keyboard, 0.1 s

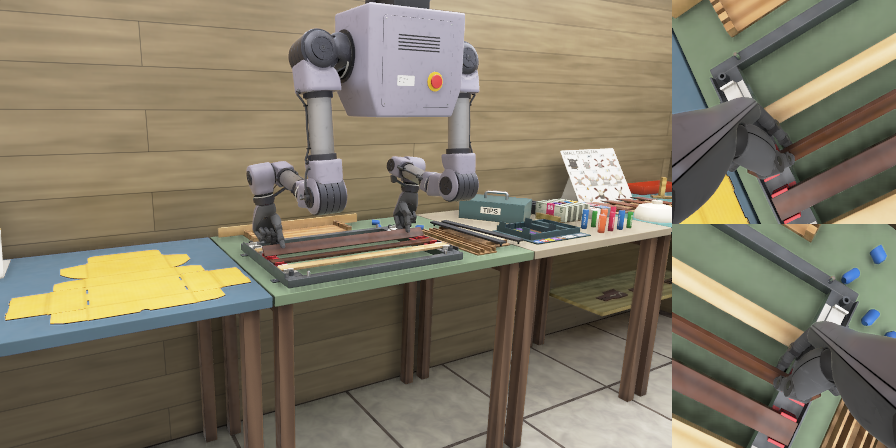R 245 406 1693, 14 75 -64, -35 65 68, 0, tips 15 38 123, 21 54 125, 5 44 63, -12 42 56, -28 39 51. L -165 406 1481, 44 75 -49, 35 -65 -68, 0, tips 15 -38 124, 21 -54 125, 5 -45 63, -12 -42 55, -28 -40 51. Base. Camera 462, 0 22 98, 100 0 0

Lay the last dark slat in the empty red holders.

R> thumb -2 -14 6 index 1 13 7 L> f1 thumb -1 14 7 index 2 -14 8
